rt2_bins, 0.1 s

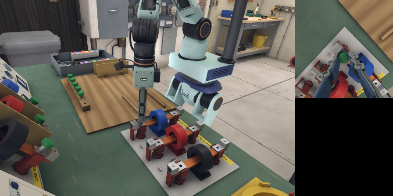R 495 242 104, 0 0 -100, -54 -84 0, 25. Base. Camera 816 727 491, -50 -72 -48, -83 55 5

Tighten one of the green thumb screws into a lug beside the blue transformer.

0 128 128 128 128 128 85 253 128 128 128
